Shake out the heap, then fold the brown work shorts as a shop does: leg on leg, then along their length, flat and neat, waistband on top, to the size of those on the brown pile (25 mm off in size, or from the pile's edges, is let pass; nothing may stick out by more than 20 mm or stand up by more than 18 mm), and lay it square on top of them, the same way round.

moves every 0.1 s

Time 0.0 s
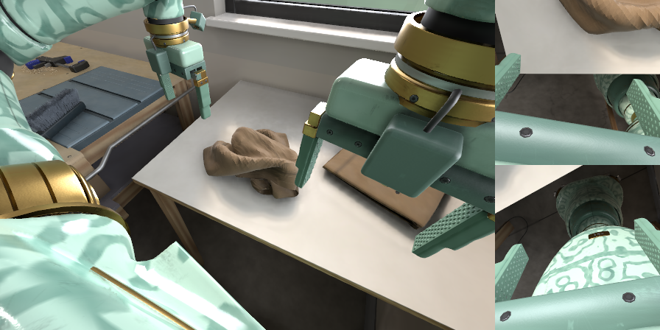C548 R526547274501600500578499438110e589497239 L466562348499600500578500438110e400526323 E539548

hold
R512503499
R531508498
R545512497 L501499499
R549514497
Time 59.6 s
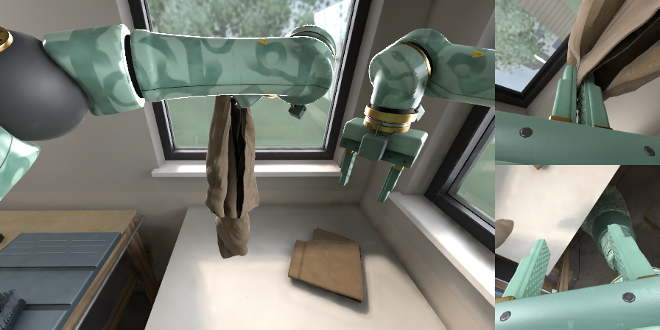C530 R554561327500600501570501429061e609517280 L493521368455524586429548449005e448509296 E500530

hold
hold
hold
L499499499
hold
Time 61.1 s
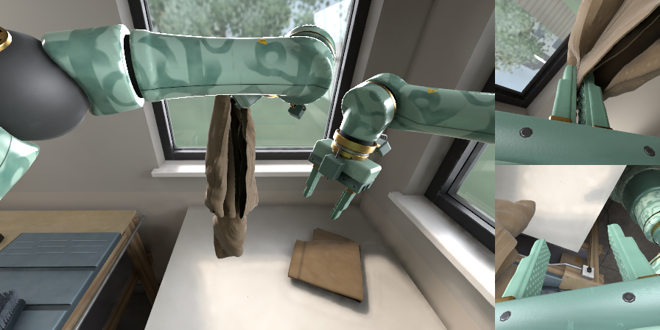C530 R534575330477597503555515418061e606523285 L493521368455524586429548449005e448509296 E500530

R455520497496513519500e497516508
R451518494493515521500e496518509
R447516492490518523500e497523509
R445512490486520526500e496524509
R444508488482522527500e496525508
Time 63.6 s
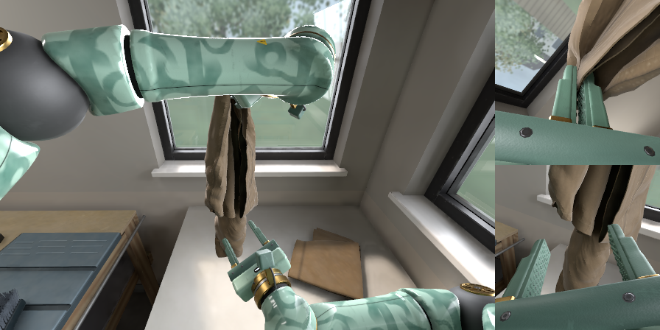C530 R493596331459505591586468541061e589590285 L493521368455524586429548449005e448509296 E500530

R520522490485516515500e494517489
R519518490488515513500e494515490
R516515489490513511500e495512491
R513513490492511509500e496511492
R511510492494509507500e497509493
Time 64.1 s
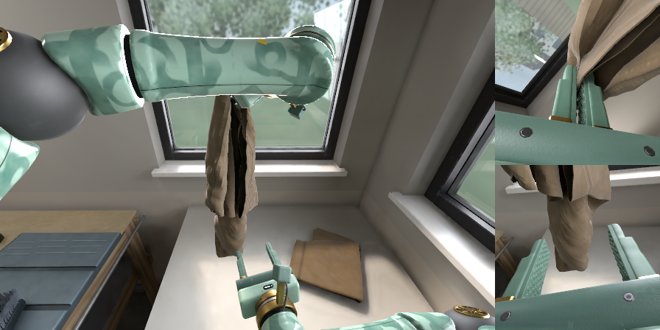C530 R502605326478517596597494523061e586598280 L493521368455524586429548449005e448509296 E500530

R509507493495507505500e498507495
R506505494497505504500e499505496
R503502496
R501501498499501501500
hold
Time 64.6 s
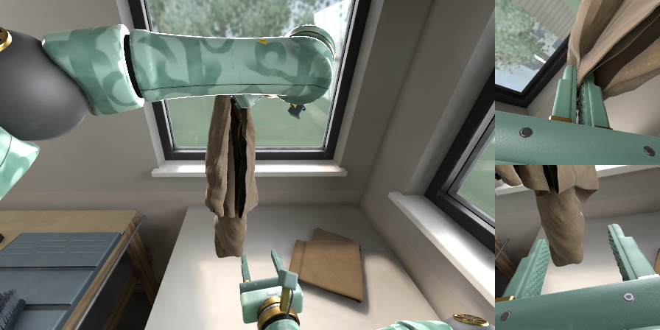C530 R504607325483520597599500517061e586600278 L493521368455524586429548449005e448509296 E500530

hold
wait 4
R495497511502505500493
R490496523505511500487
R487495529506513499500e463508507
R487495528505513499494e463504507
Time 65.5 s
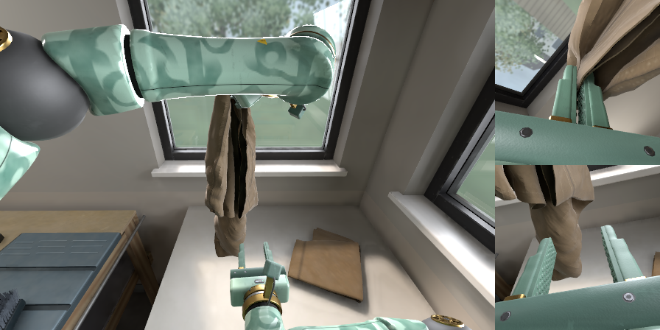C530 R501606332495515599600499505048e576603279 L493521368455524586429548449005e448509296 E500530

R488494528505513500500e463502506
R489494527506514500494e462501505
R490494527506513499500
R489495525505512500500
R493496516503508500500
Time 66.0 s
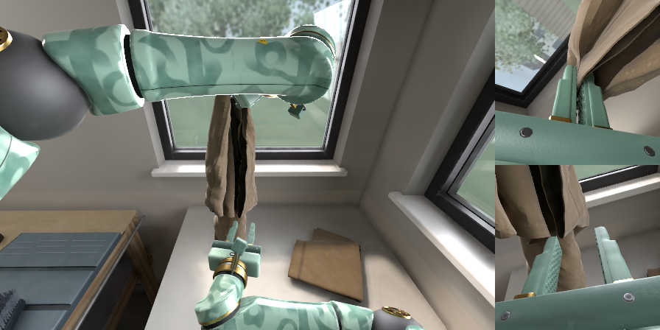C530 R495603347518506598598500482036e557603282 L493521368455524586429548449005e448509296 E500530

hold
hold
R501499499
hold
hold
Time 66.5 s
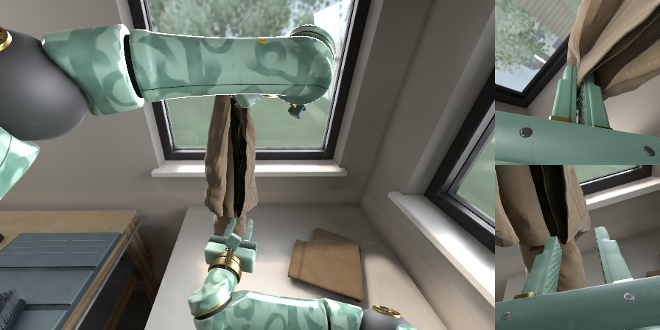C530 R494603348521505598598500479036e554602282 L493521368455524586429548449005e448509296 E500530

R499500500
R499500500
hold
hold
hold
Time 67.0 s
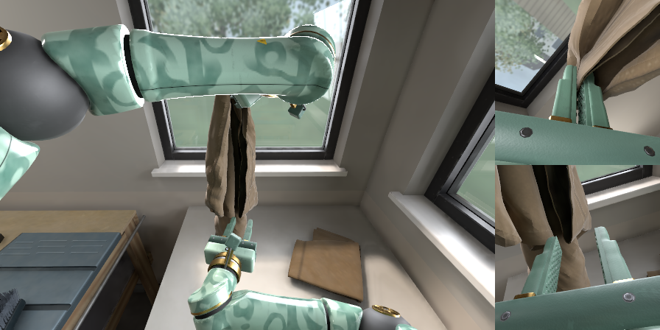C530 R494603349521505598598500479036e554602282 L493521368455524586429548449005e448509296 E500530

hold
hold
hold
hold
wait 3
R501502512
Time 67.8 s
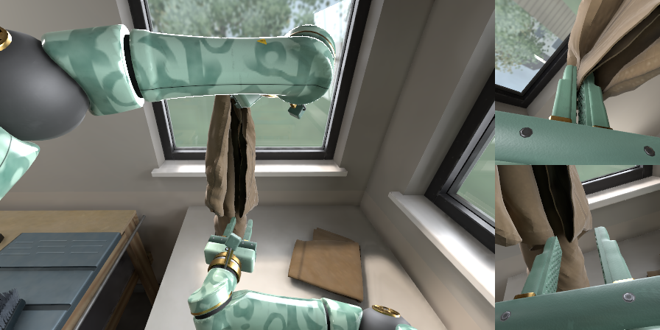C530 R494603349521505598598500479036e554602282 L493521368455524586429548449005e448509296 E500530

R502504523
R504502527e500487513
R505500524e502487512
R507499521500500501500e504489510
R507499516
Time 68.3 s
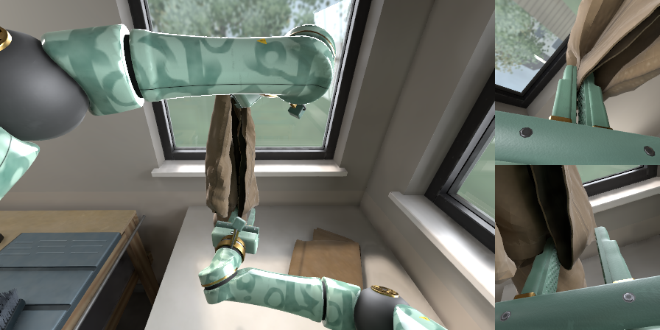C530 R496604362521505598598500479036e554597287 L493521368455524586429548449005e448509295 E500530

R505500509
hold
hold
hold
R500499499
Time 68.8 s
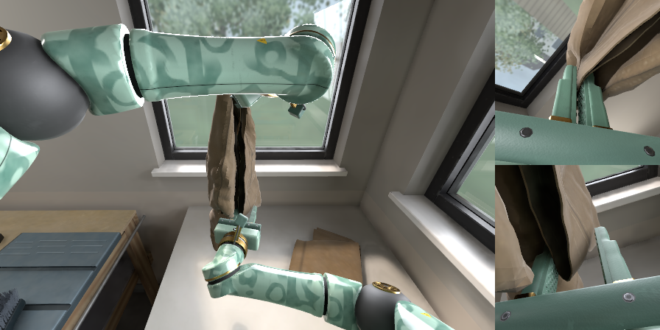C530 R497604364521505598598500479036e555596288 L493521368455524586429548449005e448509296 E500530

hold
R501499499
R501499498
hold
hold
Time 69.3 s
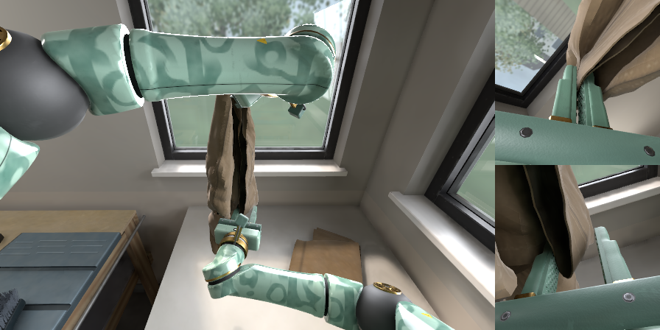C530 R497604363521505598598500479036e555596288 L493521368455524586429548449005e448509296 E500530

hold
hold
hold
hold
hold
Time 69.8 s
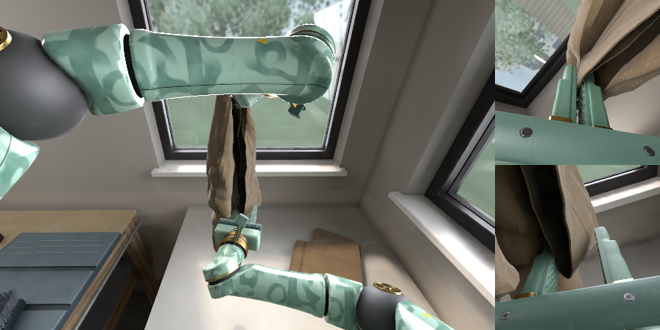C530 R497604363521505598598500479036e555596288 L493521368455524586429548449005e448509296 E500530

hold
hold
R500499500500500500488
hold
R499500500500500500487
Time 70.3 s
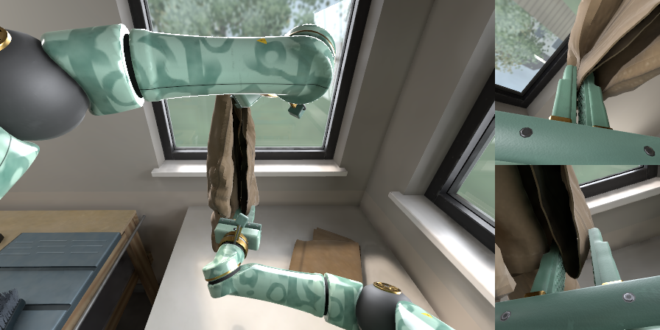C530 R497604363521505598598500479012e555596288 L493521368455524586429548449005e448509296 E500530

hold
R499500499500499500494
R500499499500499500494
R500499500
R500500500
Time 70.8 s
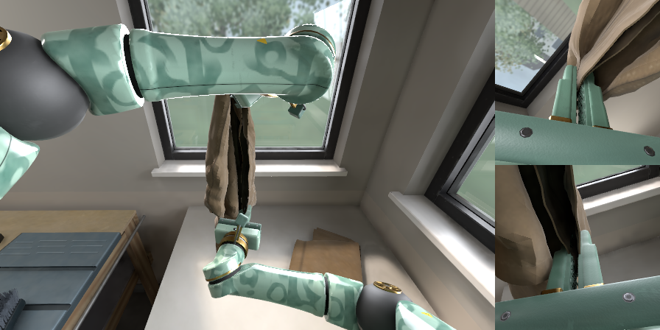C530 R497604364520505598598500480004e555595288 L493521368455524586429548449005e448509296 E500530

hold
hold
hold
hold
hold
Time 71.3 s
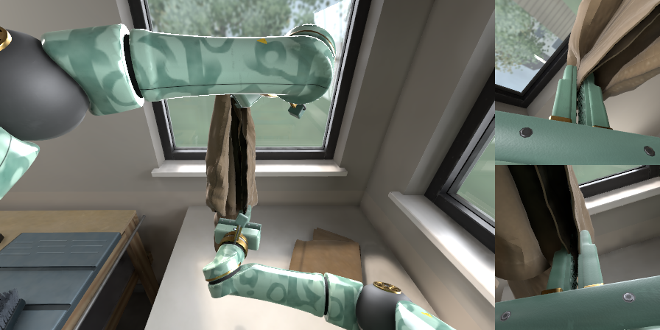C530 R497604364520505598598500480004e555596288 L493521368455524586429548449005e448509296 E500530

hold
hold
hold
hold
hold
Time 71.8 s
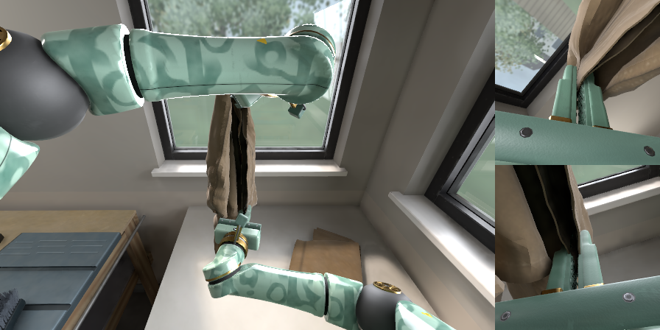C530 R497604364520505598598500480004e555596288 L493521368455524586429548449005e448509296 E500530

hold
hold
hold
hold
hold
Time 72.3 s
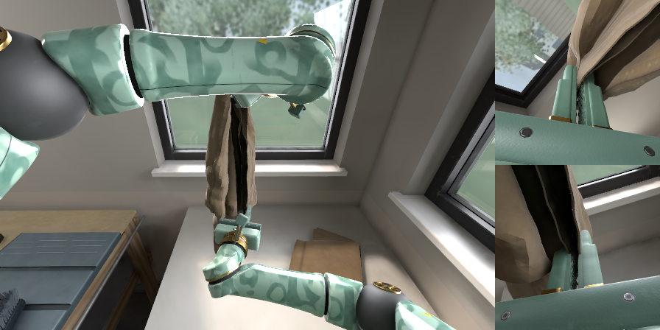C530 R497604364520505598598500480004e555596288 L493521368455524586429548449005e448509296 E500530

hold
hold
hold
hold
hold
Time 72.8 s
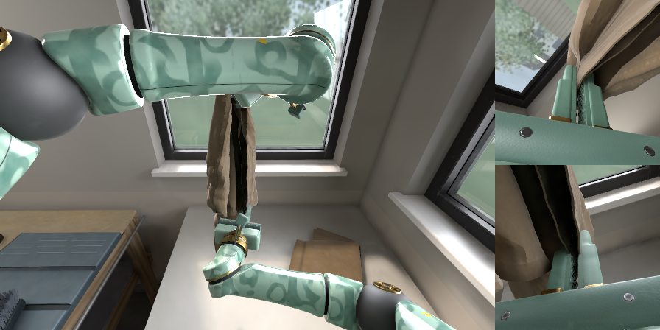C530 R497604364520505598598500480004e555596288 L493521368455524586429548449005e448509296 E500530

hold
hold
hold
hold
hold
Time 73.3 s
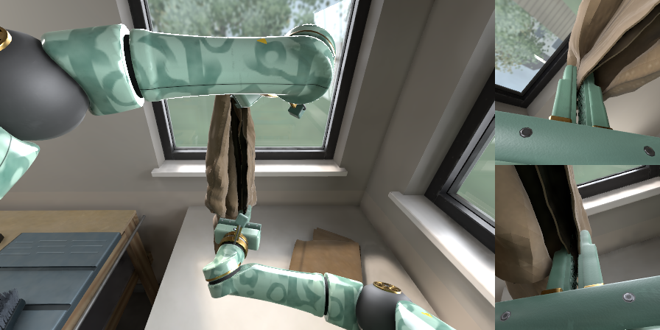C530 R497604364520505598598500480004e555596288 L493521368455524586429548449005e448509296 E500530

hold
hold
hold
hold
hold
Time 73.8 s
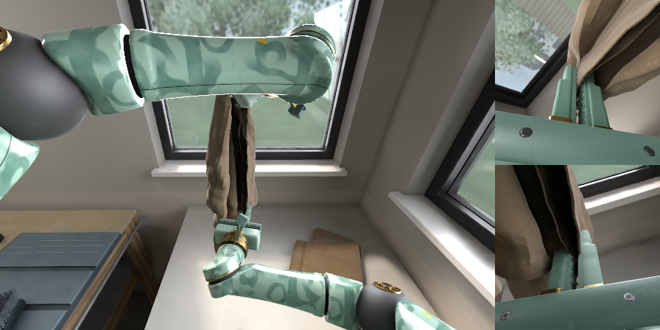C530 R497604364520505598598500480004e555596288 L493521368455524586429548449005e448509296 E500530

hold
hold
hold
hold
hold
